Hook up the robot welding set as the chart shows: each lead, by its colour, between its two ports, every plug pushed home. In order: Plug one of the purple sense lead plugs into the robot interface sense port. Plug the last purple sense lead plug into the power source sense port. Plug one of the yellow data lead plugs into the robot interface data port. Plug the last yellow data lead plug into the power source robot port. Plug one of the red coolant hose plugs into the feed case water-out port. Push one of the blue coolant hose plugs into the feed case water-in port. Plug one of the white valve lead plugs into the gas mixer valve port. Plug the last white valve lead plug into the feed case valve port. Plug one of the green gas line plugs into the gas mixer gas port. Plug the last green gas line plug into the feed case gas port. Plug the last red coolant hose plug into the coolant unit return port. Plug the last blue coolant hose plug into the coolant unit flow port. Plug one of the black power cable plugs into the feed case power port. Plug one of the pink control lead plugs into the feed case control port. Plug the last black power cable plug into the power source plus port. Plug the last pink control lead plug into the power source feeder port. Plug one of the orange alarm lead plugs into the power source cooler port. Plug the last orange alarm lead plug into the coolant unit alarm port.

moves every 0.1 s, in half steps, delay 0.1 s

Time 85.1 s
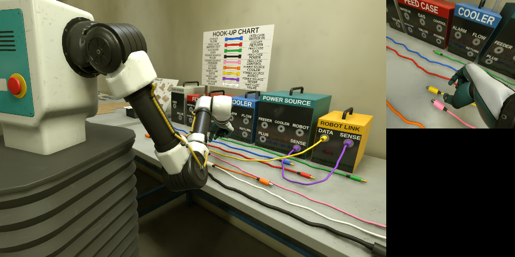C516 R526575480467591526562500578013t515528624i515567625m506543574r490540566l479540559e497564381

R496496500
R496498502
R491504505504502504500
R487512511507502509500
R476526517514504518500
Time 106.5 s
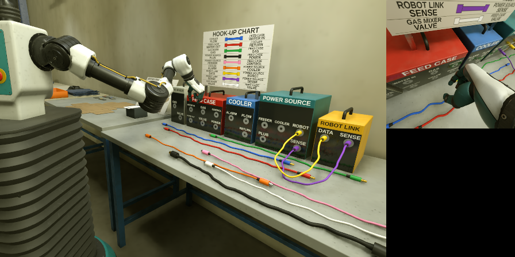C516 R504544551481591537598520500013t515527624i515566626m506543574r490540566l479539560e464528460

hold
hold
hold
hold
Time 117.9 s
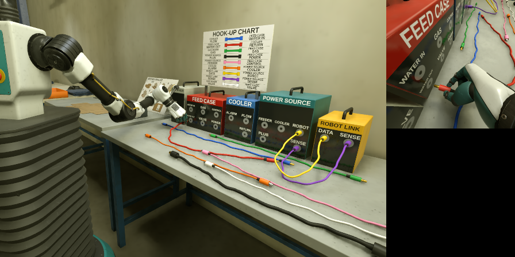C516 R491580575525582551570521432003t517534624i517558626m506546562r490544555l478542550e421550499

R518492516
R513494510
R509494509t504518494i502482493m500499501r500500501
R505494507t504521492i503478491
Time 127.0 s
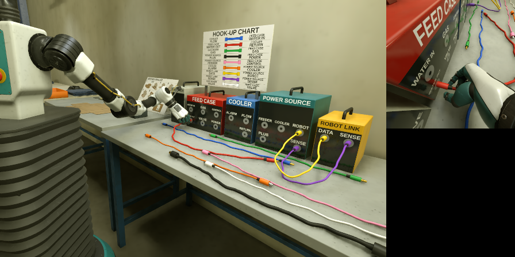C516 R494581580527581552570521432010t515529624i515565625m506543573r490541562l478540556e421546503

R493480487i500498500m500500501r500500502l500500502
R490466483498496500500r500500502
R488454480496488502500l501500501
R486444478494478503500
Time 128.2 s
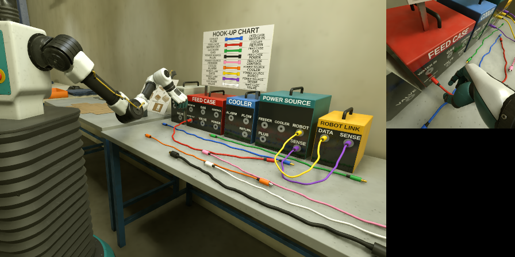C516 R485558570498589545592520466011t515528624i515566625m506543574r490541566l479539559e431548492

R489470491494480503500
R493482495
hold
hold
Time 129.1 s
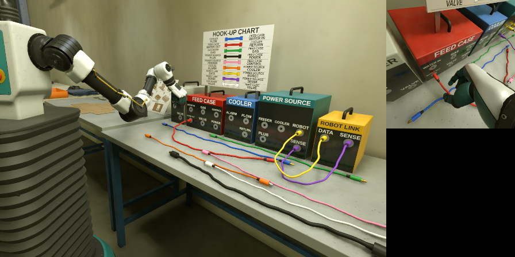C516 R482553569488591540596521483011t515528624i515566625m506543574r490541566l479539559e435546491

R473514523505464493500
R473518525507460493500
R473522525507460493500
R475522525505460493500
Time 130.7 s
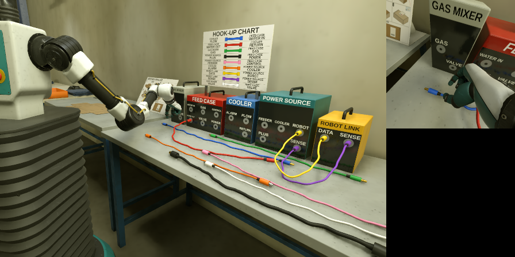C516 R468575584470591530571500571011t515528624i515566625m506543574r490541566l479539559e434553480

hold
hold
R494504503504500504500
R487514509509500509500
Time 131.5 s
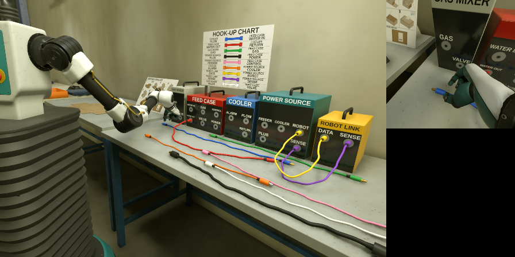C516 R463581588460583539570500571011t515528624i515566625m506543574r490541566l479539559e433555478

R489534507
R494530501504500502500
R498522500
R498514498
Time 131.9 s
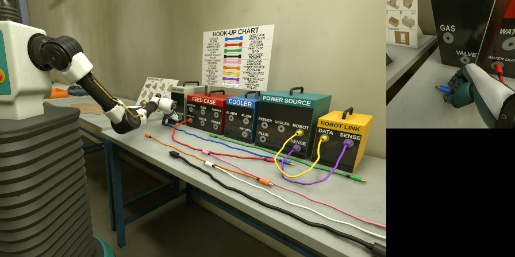C516 R462588590456579543570500572011t515528624i515566625m506543574r490541566l479539559e430556478

R498504498
hold
Rt498500500
Rt498505500i500495500
hold
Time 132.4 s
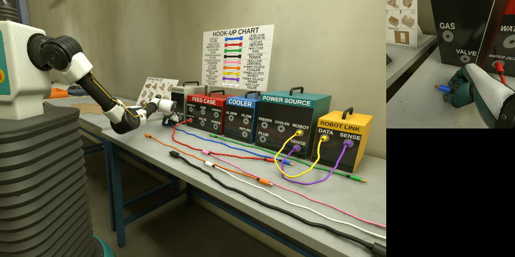C516 R462589590456579543570499572011t516528624i515565625m506543574r490541566l479539559e430557478

Ri500495500
Rt498505500i500494500
Rt498505500
Rt498501500
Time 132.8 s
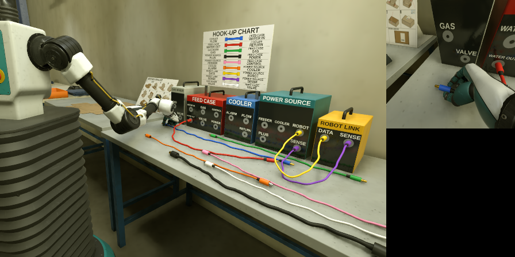C516 R462589590456579543570499572005t517532625i515561626m506543574r490541566l479539559e430557478

R496506498t500514495i503486495m500500499r500500499l500500499
Rt501527488i505474487m500500497r500500497l500500497
Rt503537481i507466480
Rt502536482i506467481m500500497r500500497
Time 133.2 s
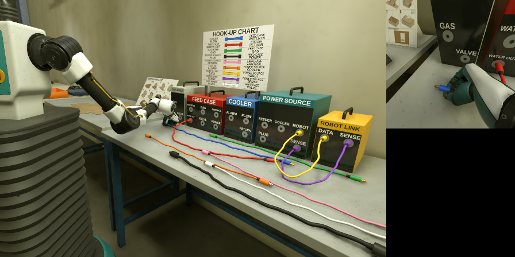C516 R462589590456579543570499572002t517533625i517558626m506544573r490541565l479539558e430557478

Rm500500497r500500497l501501498
Rm500500497l501501498
Rm500500497r500500497l501501498
Rm500500497l500500498
R496498500m500500497r500501497l500500498
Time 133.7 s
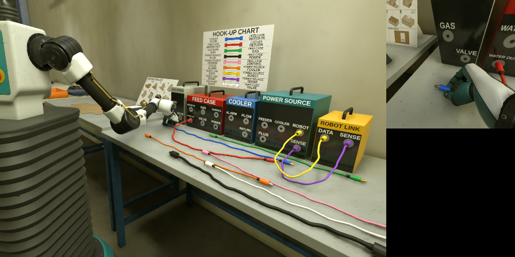C516 R462589590456579543570499572001t517534624i516558625m506544568r490541560l479540554e430557478

R492490501
R479474508498494500500m500500497r500501498l500501498
R460454513498486498500t503532485i506469484m500500497
R437444519498476496500t502524490i504476489r500501498l500501498
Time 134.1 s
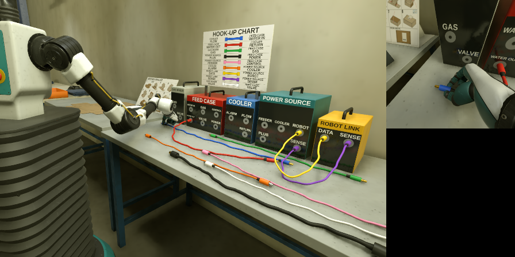C516 R460587591455579542568500573001t516534624i516558625m507544565r490541557l479541552e430557479

R417452516497468494500t501516494i503484494m500501498
R403464517497464494500r499501499
R396478514497462494500t501520493i502480492r499501500
R398484510496464496500t502524491i503477490
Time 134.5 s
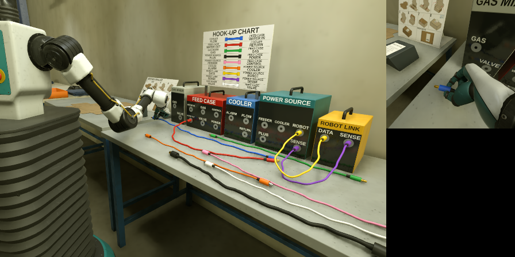C516 R444579594451582530552499585003t516534624i517558626m507545562r490542556l478542550e426557484

R405488507496466496500t502523492i504478491
R425490507496474496500t502524491i504477490
R447490506498482498500t502523492i504478491
R471492503t502517494i503484494
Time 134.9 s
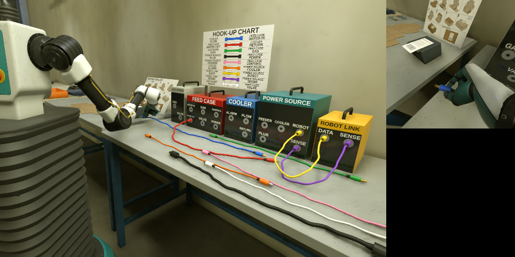C516 R427578595449584518534500594002t516534624i517559626m507545562r490543556l478542550e418558489

R486494498500496500500i500483493
hold
R498496498
hold
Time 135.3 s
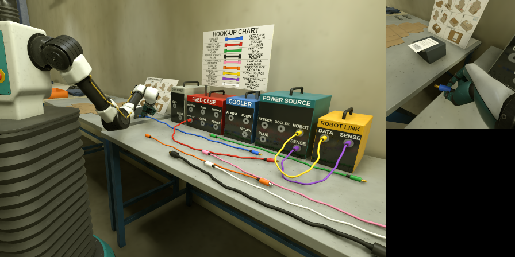C516 R424577595448584517531500595003t516534624i516559626m507545562r490543556l478542550e416558490

hold
hold
R500488496502502504500
R503478494503504510500
R509466491506510517500
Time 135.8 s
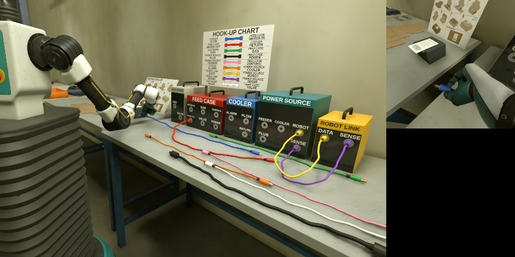C516 R425576595447583518532500595003t517534624i516559626m507545562r490543556l478542550e416558490

R514458486508518521500
R518456480508526521500
R521458478508532519500
R525462475506538517500
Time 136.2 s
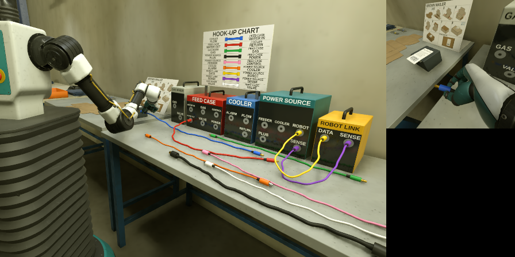C516 R428569593440574529544501590003t517534624i516559626m507545562r490543556l478542550e422559485

R529466473506540515500
R532470472505540513500
R532474470505540513500
R534474470503540510500
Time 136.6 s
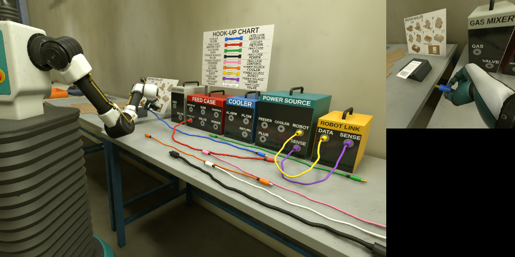C516 R434563589443567547565503576003t517534624i516559626m507545562r490543556l478542550e424561476

R536478470503540508500t503519493i503482493
R538478470501542506500t503517494i503483494
R538482468501542506500
R538482468500542504500t502519493i502482492
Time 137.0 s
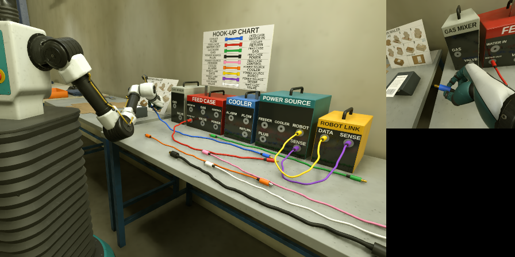C516 R442559583454563562583506555003t517534624i517559626m507545562r490543556l478542550e425562469

R540486470498542504500t503522491i503478490
R540488472496542504500t502519493i503482492
R541488475496542504500t502522491i504479491
R541488475494542503500t503525490i505475489
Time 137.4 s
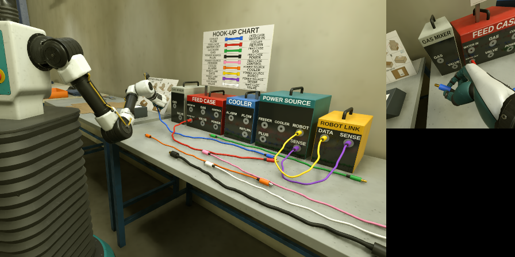C516 R451557578471563572595510530002t518534624i516559625m507545562r490543556l478542550e424563467

R543490475492542503500t502522492i504478491
R543494477491540505500t503525490i505475489
R543494481491540505500t503528487i506472486
R545496481489540505500t503531485i506469484
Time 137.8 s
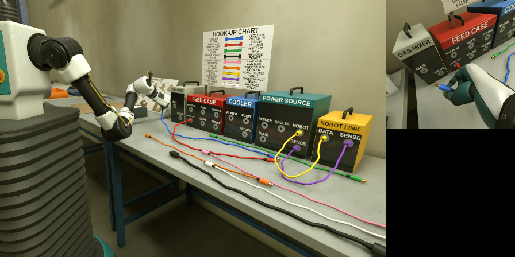C516 R460556574489566574599514503002t518535624i516559625m507545562r490543556l478542550e423563470

R546496483489542505500t503528488i506472487
R546498485487542507500t502526489i505473487
R546500489487540507500t501521492i504478491r500501499
R545502493489540509500t502524490i505475488
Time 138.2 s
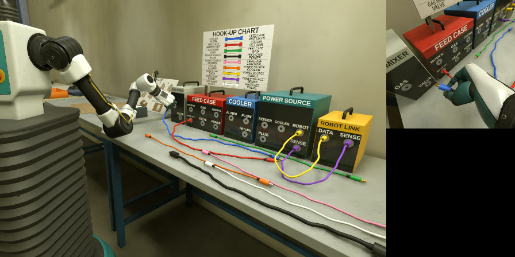C516 R470556571506571570595517474002t518535624i516559625m507545562r490543556l478542550e422561477

R547506495489540509500t501517494i503481493
R546506501489540509500t501515495i502483494
R545510507489538509500
R545512513489536511500i501482493
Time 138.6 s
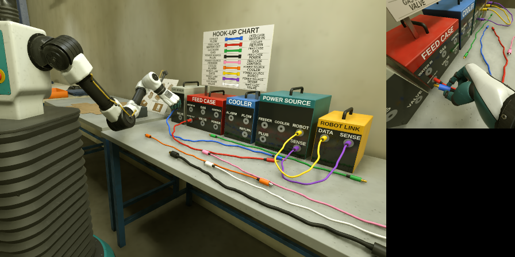C516 R480558571519577561584519449003t517534624i517559626m507545562r490544555l478542550e423557487

R542514517491532509500
R534510518493526507500t502518493i503481492
R523508513496516504500t503522491i504478490
R511502507498508502500t503525489i504475488
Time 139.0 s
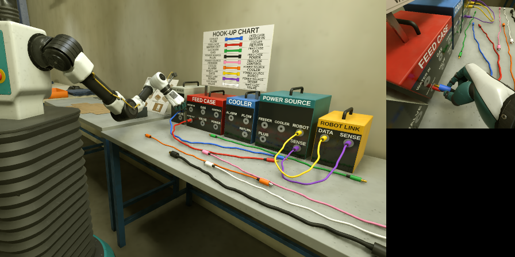C516 R488562574525582552571521433003t517534624i517559626m507545562r490544555l478542550e423549499

Rt502518494i502482493
Rt502516495i502483494
hold
R496496498
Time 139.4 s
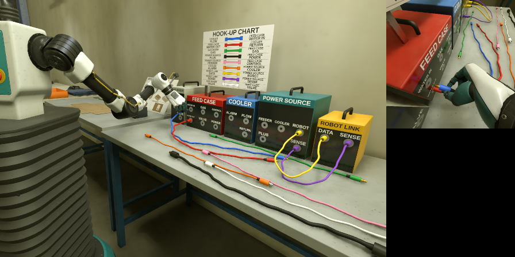C516 R490562575526582551570521431003t517534624i516559626m507545562r490544555l478542550e423547501

hold
R502494502500500502500
R507494507498500504500
R513492512496502504500
R516492516493502505500
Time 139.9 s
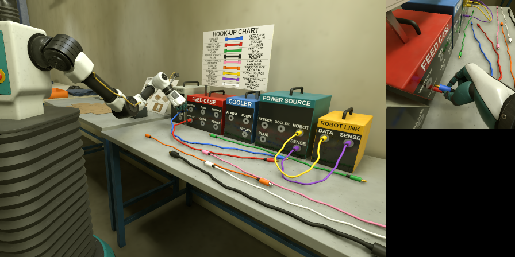C516 R490562575525582551569521431003t517534624i516559626m507545562r490544555l478542550e423546502

R516490516
R514492514
R509494509
R505494507
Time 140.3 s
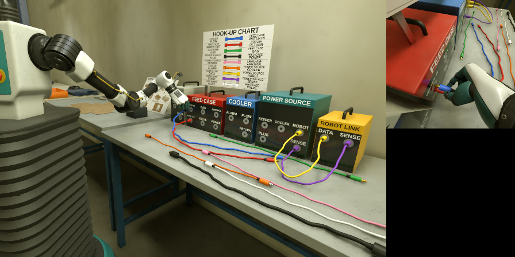C516 R493562578524585548568521430003t516534624i516559626m507545562r490544555l478542550e424540507

Rt504520493i504480492
Rt505523491i505476489
R500496502t505526489i505472487
Rt505529487i505469484
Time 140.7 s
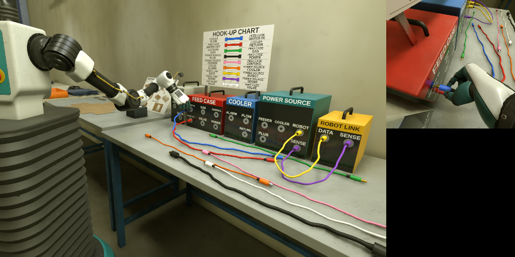C516 R494562579524585548568520430002t516535624i517559626m507545562r490544555l478542550e424539508

Rt506533484i507467482
Rt507534483i508466481
R501494506
R501492510
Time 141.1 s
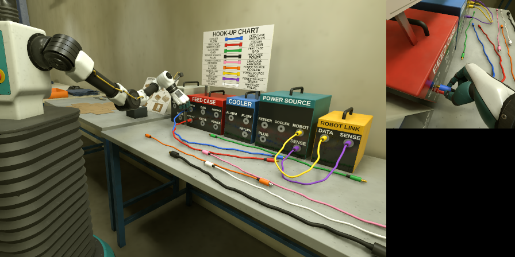C516 R494562579524585548568520430001t516535624i516559626m507545562r490544555l478542550e424539508

R502492514
R502494514
R503494512
R505492511
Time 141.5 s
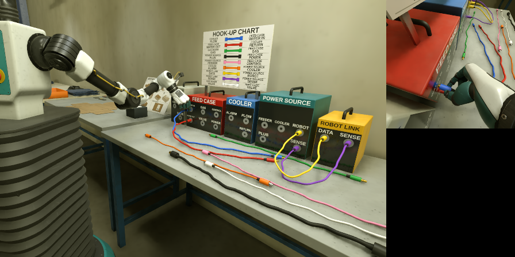C516 R495562580523585547568520430001t516536624i516559626m507545562r490544555l478542550e424537510

R505492511
hold
hold
hold
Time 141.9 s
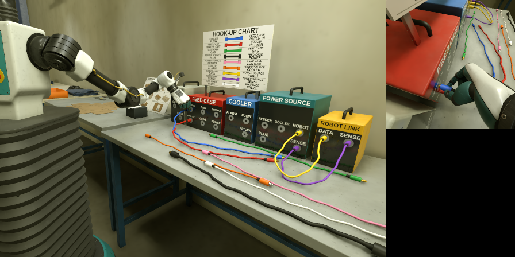C516 R495562581523585547568520429001t516536624i515560626m507545562r490544555l478542550e424536511

R500494502t504518493i504479492
R496496498t500502500i500498500
R496496498t500498500i500502500
R496498498t500496500i499503500
R489500491504498496500t500494500i500504499m500500502r500499502l500499501
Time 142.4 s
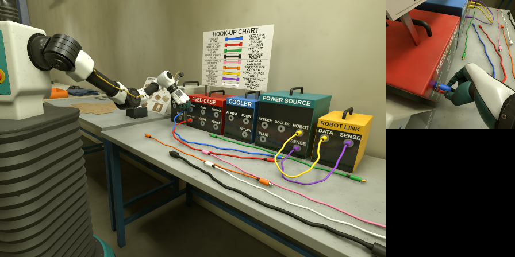C516 R495562581524585548568520430004t516535624i515562627m507545562r490544555l478542550e424537510

R480504482507498493500m500500504r500499504l500498505
R478508479507500493500t499497500m500499508r500498507l500499504
R484508484507500495500m500499505r500499504l501499506
R491506491i500499500
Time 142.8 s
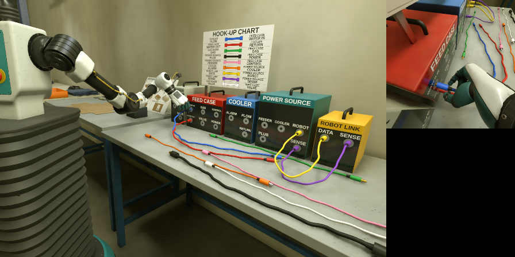C516 R493563579526582551569521431011t516529624i515566626m507544566r490542560l478540554e423543505

R496502496m500499504r500500502l501499504
Rl500500502
Rt500504501i500494500m499500505r500499504l500500502
hold
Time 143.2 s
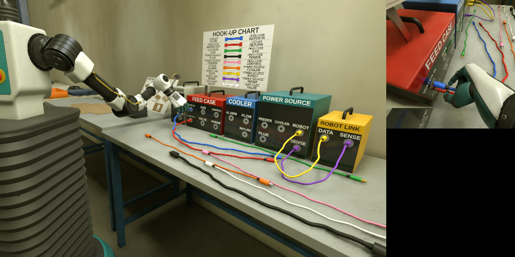C516 R492564578527581552570521431010t515529624i515565626m507543572r490541563l479539559e423545503

Rt500504500i500494500
Rt500506500i501494500
Rt500506500i501494500
Rt500505500i501493500
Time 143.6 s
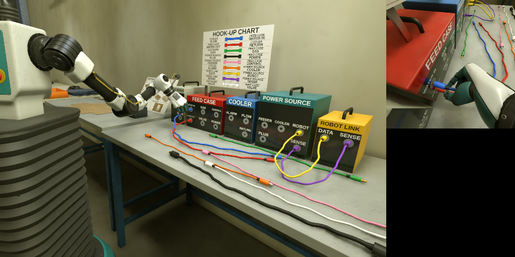C516 R492564578527581552570521431002t515534625i516558626m506543575r490540566l478539560e423545503

Rt500506500i500497500
Rt500508497i501491497m500500499
Rt502521492i504478491m501500497r500500498l501500498
Rt504531485i507467484r500500497
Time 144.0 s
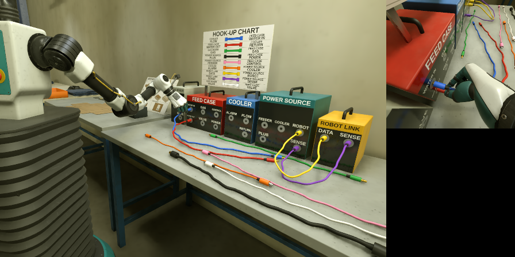C516 R492564577527581552570521431000t515538625i516556627m506543575r490540566l478539560e423545503

Rt504534483i507464481m500500497l501500497
Rt504534483m500500497r500500497
Rt504535482i508464480m500500497r500500497l501500497
Ri508464479m500500497
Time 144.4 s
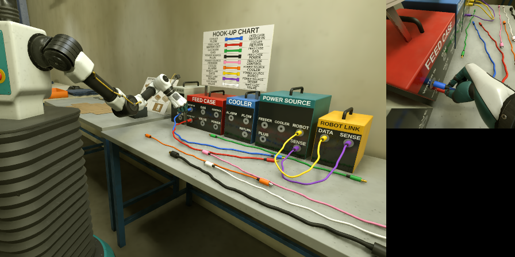C516 R492564578527581552570521431000t516539624i516554626m506543571r490540563l479539557e423545503

Rt504536481i508463479m500500497r500500497l500500498
Ri508463478m500500497l500500498
R500494502t504537480i508463478m500500497r500501497l500500498
R501494506m500500497l500501498
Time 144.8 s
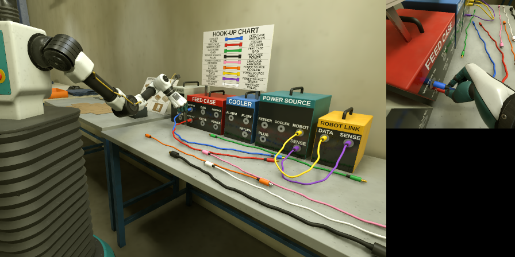C516 R492564578527581552570521431000t515540624i516553626m506544567r490540559l479539554e423545503

R507492511
R512492518
R516492522m500501499r499501499l500501499
R516494522
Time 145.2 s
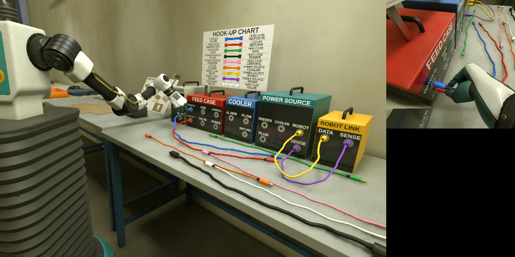C516 R492564578526582551569521431000t514540624i516554626m506544564r490541557l479540552e423544505

R512496520
R510492515t507534482m500501499r500502499l500501499
hold
hold
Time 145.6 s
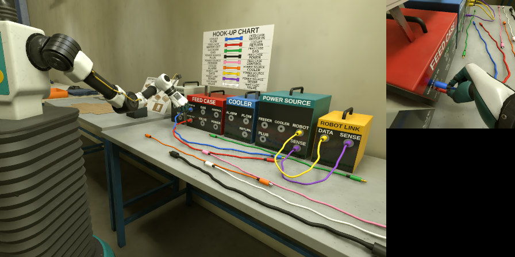C516 R493564579527582551569521431000t512542623i516554626m506545563r490542556l478541551e423542507

R508494515
hold
hold
hold
R505492509
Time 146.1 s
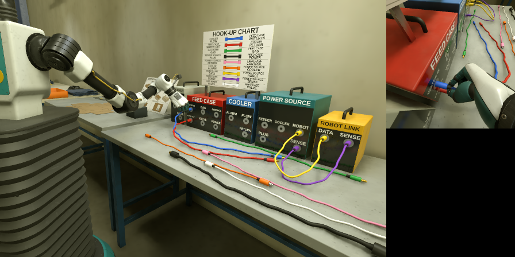C516 R493565580527582551569521431000t511543623i516553626m506545562r490543556l478542551e423542507

R502492504
R496492498
R493492493
R489492489
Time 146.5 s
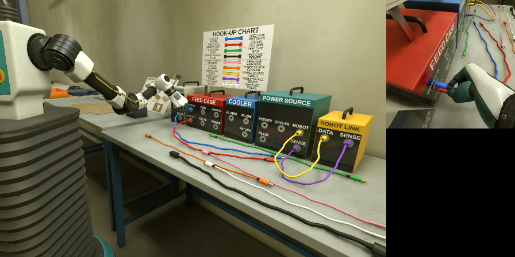C516 R493565579527581552569521431000t511543623i516553626m506545562r490543556l478542551e423543506

R488492486
R488492486
hold
hold
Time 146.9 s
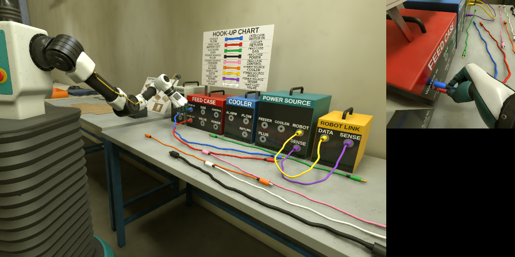C516 R493564579527581552570521431000t512543623i517553626m506545562r490543556l478542551e423545504

hold
hold
R500494502
R508494515
R512490520
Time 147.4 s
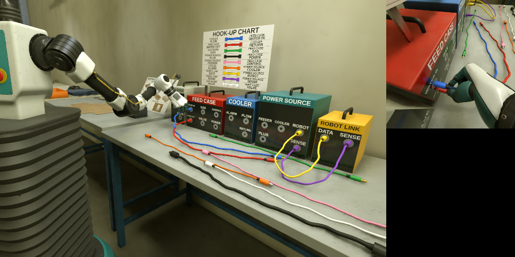C516 R493565579527581552570521431000t512543623i517552626m506545562r490543556l478542551e423544504

R514490520
R512494518
R509494513t508532483i508464479
R502494504t507522490i505474487m500500502r500499502l500499501
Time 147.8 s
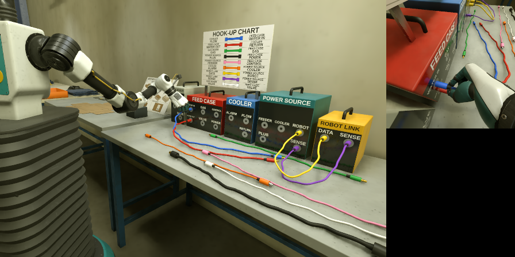C516 R493565580527582551569521431000t511544623i516553626m506545562r490543556l478542551e423541507

R497492494t505501498i501495496m500498506r500498505l501498505
R495492493t504486502i499511500m500498509r500496507l501497506
R495492493t505484502i499513500m500499506r500498507l501498506
Rt503484502i498515501
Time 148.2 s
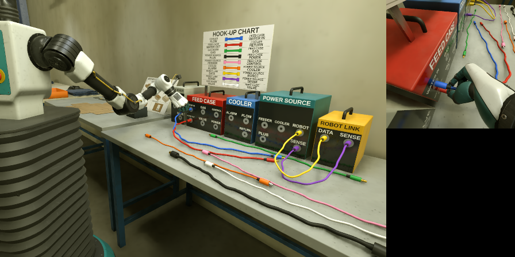C516 R493565579527581552569521431000t513541623i516554624m506543568r490541561l478540555e423543505

R495492491t501494500i499507500m500500502r500501503
R495488491t500499500i500501500m500500502r500500502l500500502
R493480489m500500502
R490468485498494500500t499501500m500500502
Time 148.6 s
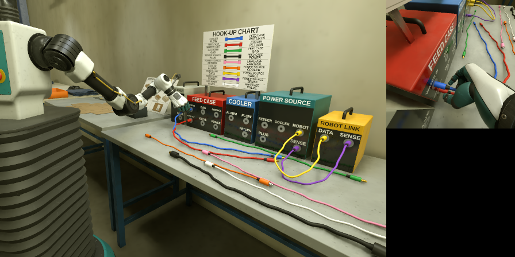C516 R493564578527581552570521431013t516527624i515567625m507543572r490540565l479539559e423544504

R486456478496488502500
R484454478494478503500
R482456478491470505500
R482458480489464507500
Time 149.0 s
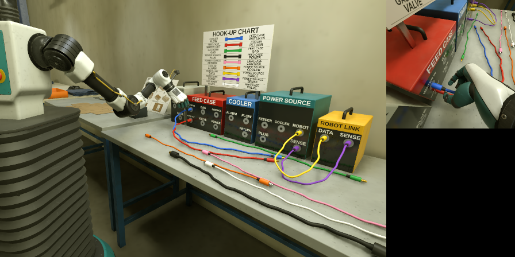C516 R491557575522582552574520436012t515528624i515566625m507543574r490540566l478539560e425545502

R480460480487460507500
R480460482487460507500
R480462482487460507500
R480462484487460507500
